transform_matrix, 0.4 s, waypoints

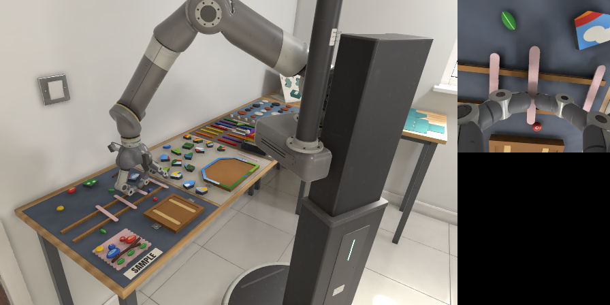R 336 506 827, 1 -1 -100, 54 -84 1, 3, tips 0 -16 158, 30 116 163, 0 11 160, -30 116 164. Base. Camera -552 644 1414, 78 -43 -45, -46 -88 4
matrix: 0.841 0.541 0.007 0.336 0.542 -0.841 -0.008 0.506 0.001 0.011 -1.000 0.827; gripper: 0.003; thumb: 0.000 -0.016 0.158; index: 0.030 0.116 0.163; middle: 0.000 0.011 0.160; ring: -0.030 0.116 0.164
base: 0.000 0.000 0.000

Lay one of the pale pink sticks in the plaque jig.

matrix: 0.578 0.816 0.017 0.291 0.816 -0.578 -0.008 0.478 0.003 0.019 -1.000 0.844; gripper: 0.001; thumb: 0.000 -0.015 0.157; index: 0.030 0.115 0.164; middle: 0.000 0.009 0.159
